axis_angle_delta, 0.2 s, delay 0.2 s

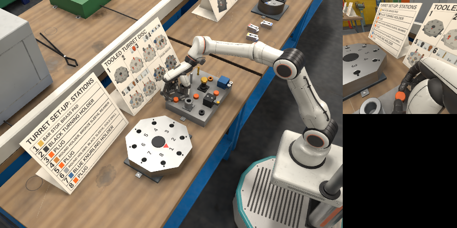R 719 59 48, -24 47 -85, 89 46 0, 9, tips 24 43 154, 25 85 157, 9 61 92, -14 58 82, -31 58 74. Base. Camera 329 1000 1223, 25 -57 -78, -92 -40 -1

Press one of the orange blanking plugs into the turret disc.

position: -0.1 0.0 0.3; rotation: 0.43 0.44 0.79 0.1; gripper: 0.0; thumb: 0.1 1.0 -0.3; index: 0.2 -1.1 -0.5; middle: 0.0 0.2 -0.1; ring: -0.1 0.3 -0.2; little: 0.0 0.0 -0.1
base: 0.0 0.0 0.0
